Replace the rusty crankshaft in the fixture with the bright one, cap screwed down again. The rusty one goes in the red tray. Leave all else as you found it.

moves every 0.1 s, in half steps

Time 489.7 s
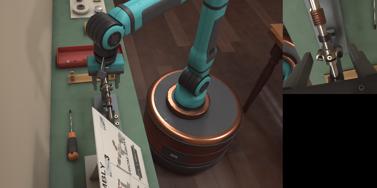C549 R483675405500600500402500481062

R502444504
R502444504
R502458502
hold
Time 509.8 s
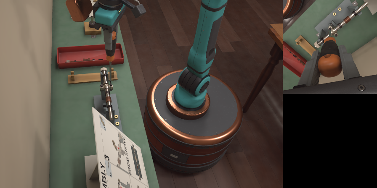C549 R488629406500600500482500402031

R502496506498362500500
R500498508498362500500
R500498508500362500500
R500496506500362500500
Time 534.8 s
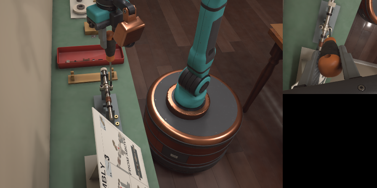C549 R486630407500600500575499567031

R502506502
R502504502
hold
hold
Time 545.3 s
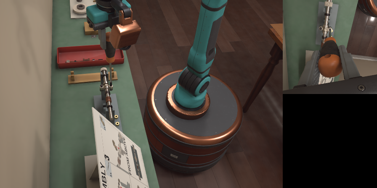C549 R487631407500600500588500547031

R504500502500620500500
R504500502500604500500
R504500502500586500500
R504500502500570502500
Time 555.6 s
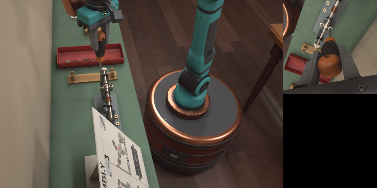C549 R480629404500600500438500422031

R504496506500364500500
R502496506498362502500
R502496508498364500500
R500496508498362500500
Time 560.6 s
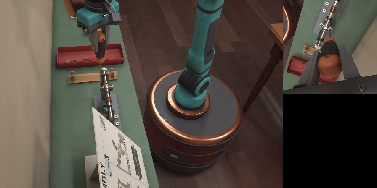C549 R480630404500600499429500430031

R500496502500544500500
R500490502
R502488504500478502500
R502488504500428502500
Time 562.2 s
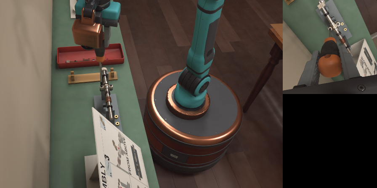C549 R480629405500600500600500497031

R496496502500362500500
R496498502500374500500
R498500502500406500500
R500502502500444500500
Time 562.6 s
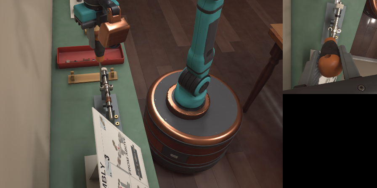C549 R479629405500600500582500558031

R502504502500476500500
R502506502
R502504502500498500500
hold
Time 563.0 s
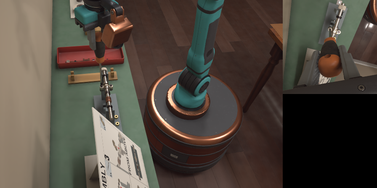C549 R479630405500600500575500566031

hold
R502500504500544500500
R504500504500590500500
R504500504500628500500
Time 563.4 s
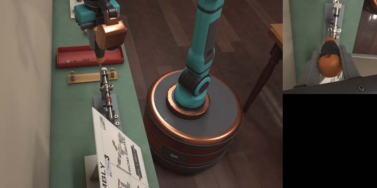C549 R479630405500600500591500542031

R506500502500638500500
R506500502500640500500
R506500502500640500500
R504500502500638500500
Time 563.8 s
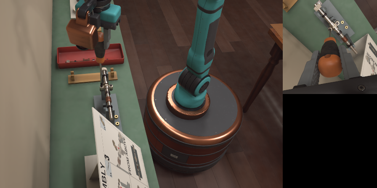C549 R480630405500600500596500472031

R504500500500638500500
R504500498500640500500
R504500498500640502500
R502500498500640502500
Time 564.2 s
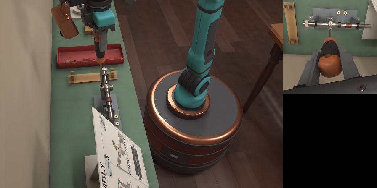C549 R480630405500600500546499411031

R502500498500640500500
R500500498500640500500
R498500498500640500500
R498500498502638500500
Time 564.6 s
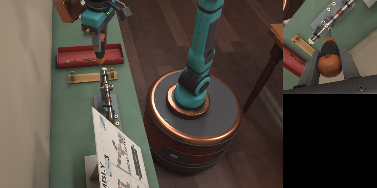C549 R480630404500600499457500410031

R498500500502616500500
R500500500500582500500
R500496502500544502500
R500490502
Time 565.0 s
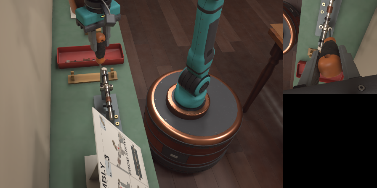C549 R480630404500600499421500438031

R500488504500478500500
R502488506500430500500
R504494506500388500500
R504496506500368502500
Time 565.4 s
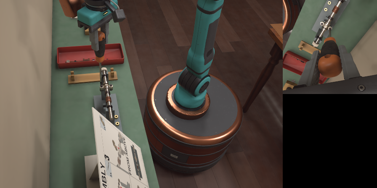C549 R480629404500600500453500412031

R504496506500364502500
R504496508500362500500
R502496508500362500500
R500498506498362500500
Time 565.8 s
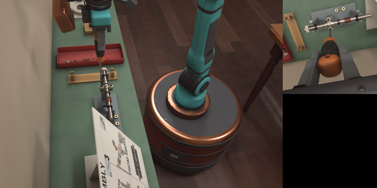C549 R480629405500600500532500405031

R498498506498364500500
R498496506498362500500
R498496506500362500500
R498496506500362500500
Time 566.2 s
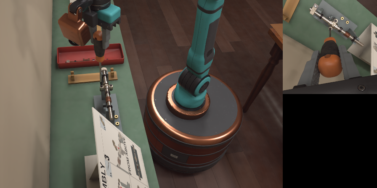C549 R480629405500600500591500458031

R498498504500364500500
R498498504500362500500
R498498502500362500500
R498498502500372500500
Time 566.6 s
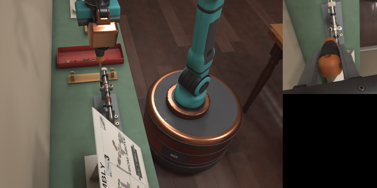C549 R479629405500600500596500528031

R498498500500406500500
R500500502500444500500
R500504502500476500500
R502506502
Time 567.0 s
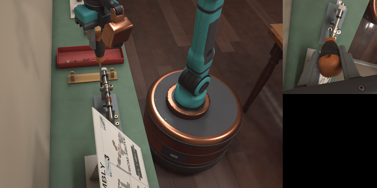C549 R479630405500600500575500566031

R502504502
R502504502
hold
R500504502
hold
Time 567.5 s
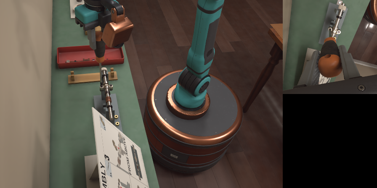C549 R479630405500600500575501566031

R500502502
R502496502
R502492502500500500500
hold
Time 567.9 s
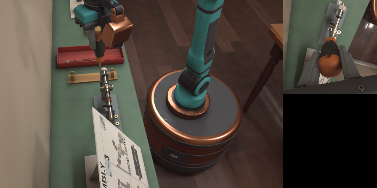C549 R479630405500600500575500566031

R502492502
R502496502
R502500502
R502506502
R502506502
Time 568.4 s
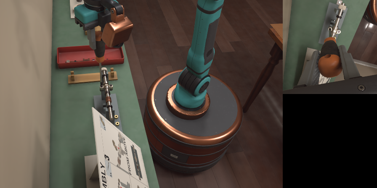C549 R479629405500600500575500566031

R502504502
hold
hold
R502500504500544500500
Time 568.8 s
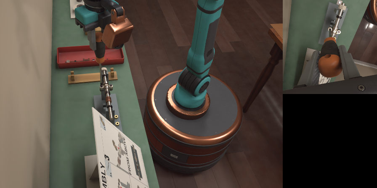C549 R479630405500600500575500566031

R502500504500590500500
R504500504500628500500
R504500504500636500500
R506500502500638500500
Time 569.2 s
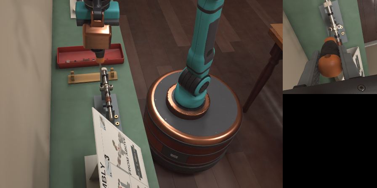C549 R479630405500600500599500513031

R506500502500638500500
R506500500500640500500
R504500500500640500500
R504500500500640500500
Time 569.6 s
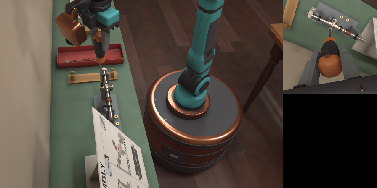C549 R480630405500600500570500429031

R502500500500638500500
R502500498500638500500
R502500498500638500500
R502500498500640500500
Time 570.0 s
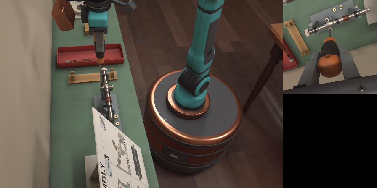C549 R480630404501600500497500400031

R500500498500640502500
R500500498500640500500
R498500500500616500500
R498500500500580500500
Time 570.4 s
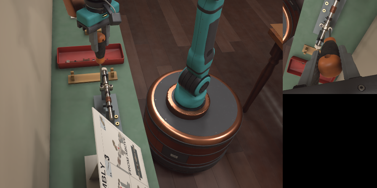C549 R480630404500600499429500430031

R500496502500542500500
R500490502
R502488502500478502500
R504488504500430502500
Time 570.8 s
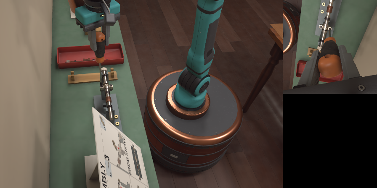C549 R480629404500600500426500433031

R504494506500388500500
R504496506500368500500
R502498506500364500500
R502496506498364500500
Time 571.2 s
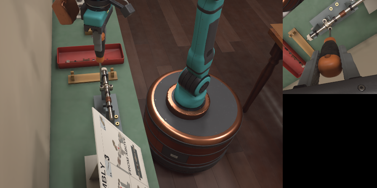C549 R480629404500600500492500400031

R502496508498364500500
R500496508498362500500
R500496508500362502500
R498498506500362502500
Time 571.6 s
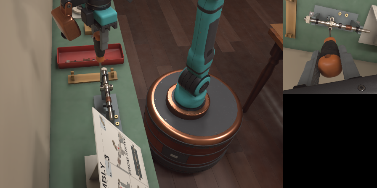C549 R480629405500600500559500419031

R498498504500362500500
R498498504500362500500
R498496504500362500500
R498496504500364500500
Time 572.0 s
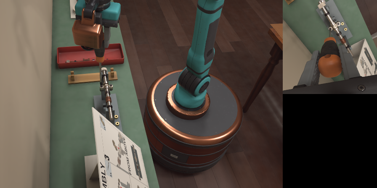C549 R480629405499600500600501497031

R498496504500364498500
R498498502500374498500
R498500502500406500500
R500502502500442500500
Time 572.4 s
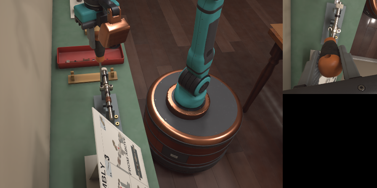C549 R479629405500600500579500561031

R500504502
R502506502
R502504502500498500500
hold
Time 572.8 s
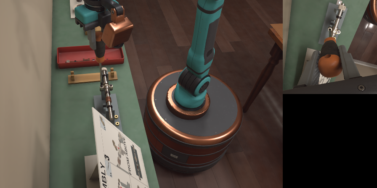C549 R479630405500600500575500566031

hold
R500498502
R500492502
hold
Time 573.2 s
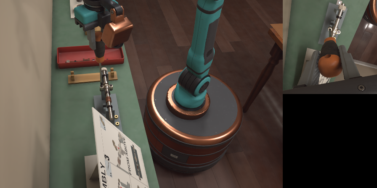C549 R479630405500600500575500567031

R502492502
R502496502
R502500502
R502504502
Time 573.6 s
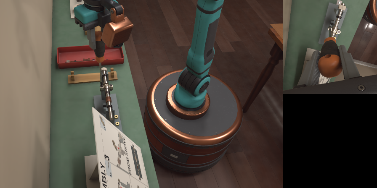C549 R479630405500600500575500566031

R502506502
R502504502
hold
hold
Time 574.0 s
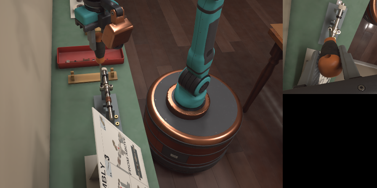C549 R479630405500600500575500566031

R502500504500544500500
R504500504500590500500
R504500504500628500500
R504500504500636500500
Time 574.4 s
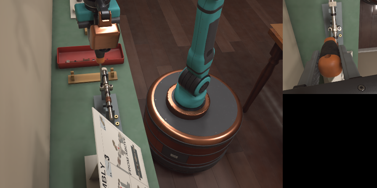C549 R479630405500600500597500522031

R504500502500638500500
R506500502500638500500
R506500500500640502500
R506500500500640502500
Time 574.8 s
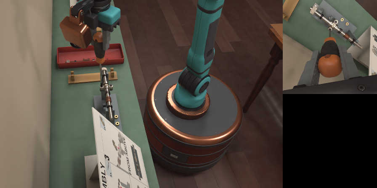C549 R480630405500600500583500445031

R504500500500640500500
R502500500500638500500
R502500498500638500500
R502500498500640500500
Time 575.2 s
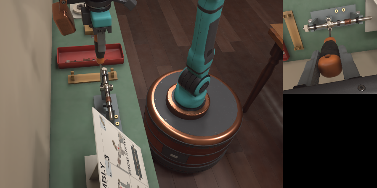C549 R480630405501600499527499404031

R500500498502640500500
R500500498500640500500
R498500498500638500500
R500500500500616500500
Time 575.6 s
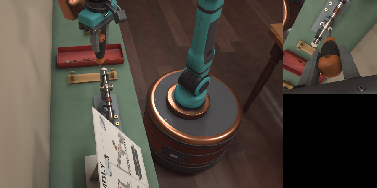C549 R480631404500600499448500415031

R498500500500580500500
R500496502500544500500
R500490502
R502488504500478500500
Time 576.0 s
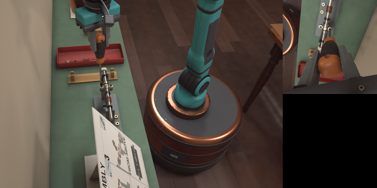C549 R480630404500600499421500439031

R504488504500428502500
R504494504500388502500
R504496506500368502500
R502496506500364500500
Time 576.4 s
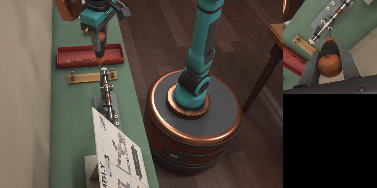C549 R480629404500600500472500404031

R502496508500362500500
R502496506500364500500
R502498506498364500500
R500498506498364500500
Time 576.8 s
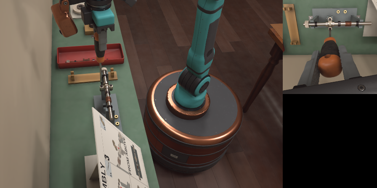C549 R480629405500600500550500413031

R498498506498362500500
R498496506500362500500
R498496506500362500500
R498496504500362500500
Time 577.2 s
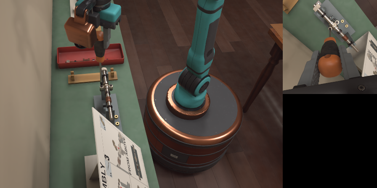C549 R480629405500600500597500477031

R498498504500362500500
R498498502500362500500
R498498502500374500500
R498498502500406500500
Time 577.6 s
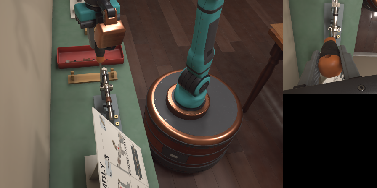C549 R479629405500600500589500545031

R500500502500444500500
R500504502500474500500
R502506502
hold
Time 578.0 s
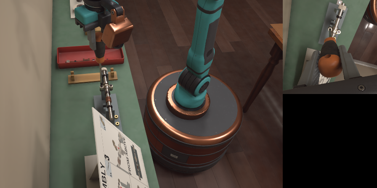C549 R479630405500600500575500567031

R502502502
hold
hold
R502500502500546500500
R502500504500592500500
